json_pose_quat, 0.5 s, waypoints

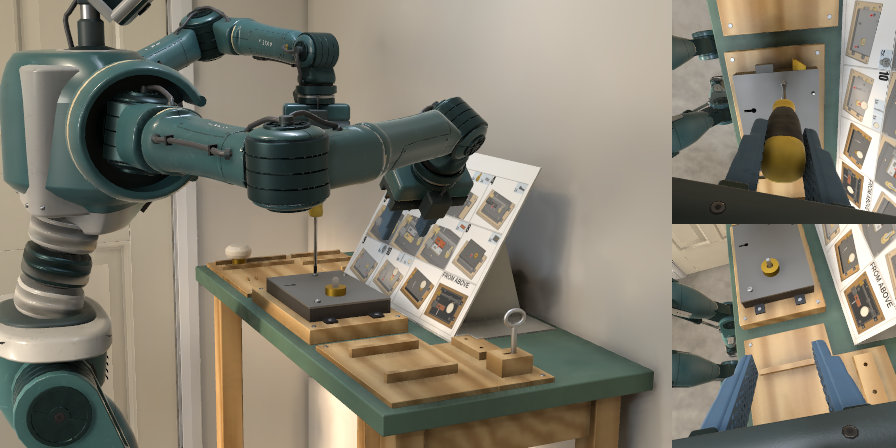R 408 -259 192, 0 67 -74, 100 1 0, 48. L 412 87 219, -1 -2 -100, 96 -29 -1, 29. Base. Camera -223 -1514 477, 38 90 -20, 92 -39 0
{"right": {"position": [0.408, -0.259, 0.192], "rotation": [0.254, -0.657, -0.662, -0.255], "gripper": 0.048}, "left": {"position": [0.412, 0.087, 0.219], "rotation": [0.005, 0.804, 0.595, -0.011], "gripper": 0.029}, "base": [0.000, 0.000, 0.000]}

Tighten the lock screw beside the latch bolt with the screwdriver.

{"right": {"position": [0.409, -0.259, 0.192], "rotation": [0.254, -0.657, -0.662, -0.254]}, "left": {"position": [0.414, 0.086, 0.215], "rotation": [0.004, 0.968, 0.252, -0.011], "gripper": 0.001}}
